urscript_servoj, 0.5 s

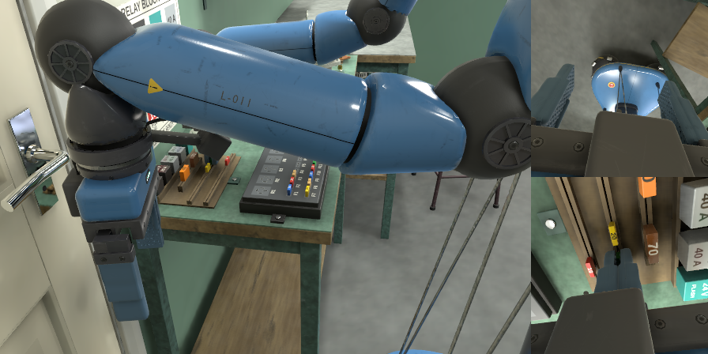R joints 15 17 68 0 -85 -90, 523 -333 847, 0 0 -100, 97 -26 0, 4. L joints -5 21 87 0 -109 5, 558 172 988, 0 0 -100, 0 -100 0, 94. Torso joints 805. Base. Camera 438 538 1303, -2 -86 -51, -100 5 -4
servoj([0.2578, 0.3045, 1.1817, -0.0023, -1.4840, -1.5652]) # right
rq_move(243) # right
servoj([-0.0921, 0.3748, 1.5201, 0.0000, -1.8952, 0.0921]) # left
rq_move(0) # left
set_torso([0.805])
set_base([0.000, 0.000, 0.0000])

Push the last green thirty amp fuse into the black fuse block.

servoj([0.2523, 0.2647, 1.3136, -0.0024, -1.5751, -1.5600]) # right
rq_move(255) # right
servoj([-0.0913, 0.3719, 1.5261, 0.0003, -1.8972, 0.0915]) # left
set_base([0.000, 0.000, 0.0002])
